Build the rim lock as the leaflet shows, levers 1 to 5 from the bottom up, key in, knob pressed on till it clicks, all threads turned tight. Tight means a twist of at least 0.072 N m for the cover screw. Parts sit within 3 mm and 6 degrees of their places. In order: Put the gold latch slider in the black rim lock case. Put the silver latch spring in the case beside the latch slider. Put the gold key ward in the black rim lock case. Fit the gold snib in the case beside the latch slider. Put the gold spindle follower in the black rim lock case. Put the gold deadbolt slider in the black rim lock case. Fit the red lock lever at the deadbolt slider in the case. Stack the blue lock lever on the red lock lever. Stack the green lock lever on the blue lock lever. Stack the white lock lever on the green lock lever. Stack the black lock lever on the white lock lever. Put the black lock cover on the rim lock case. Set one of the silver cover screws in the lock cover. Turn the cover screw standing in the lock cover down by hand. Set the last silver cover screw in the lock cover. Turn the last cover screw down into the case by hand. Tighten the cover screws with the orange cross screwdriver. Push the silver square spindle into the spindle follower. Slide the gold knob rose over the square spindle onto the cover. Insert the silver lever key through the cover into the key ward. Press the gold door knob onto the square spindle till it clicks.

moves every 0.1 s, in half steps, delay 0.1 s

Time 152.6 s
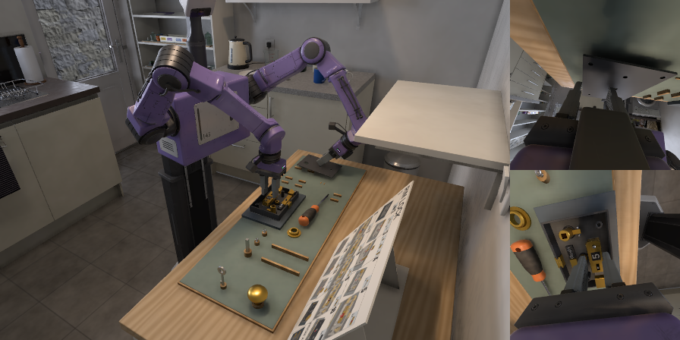C530 R508653474500600499412500547029e447545450 L561657539442574534449500414048e551555560

R460460386502466501500 L412460403498428499500
R457470373502460501500 L405468392498422499500
R455478367500458500500 L404472389498418499500
R453480366500458500500e406536431 L405474387499416497500
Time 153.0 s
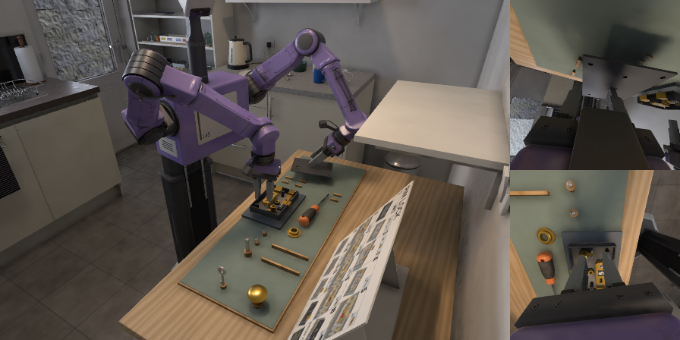C530 R502647455500600500404500529029e433546439 L547652523435575508487500401048e546548562

R452480368500458500500e408540439 L406474390499416497500
R453480366499458502500e413544447 L406474390499416497500
R453480366499458502500e420544455 L408474389499416497500
R455480367497460501500 L410474390501416498500
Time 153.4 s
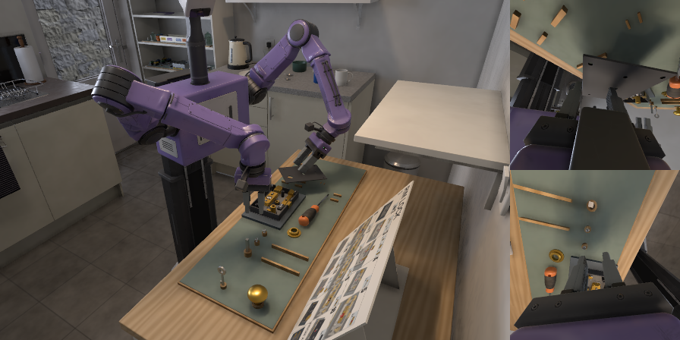C530 R495643434500600501400500506029e419553429 L532649506440577479533500406048e539541564

R455480372497462501500 L412474391501416498500
R458484383497464501500 L414476395501418498500
R464490397499468502500 L419478402501422498500
R472500423500476500500 L430490417501432498500
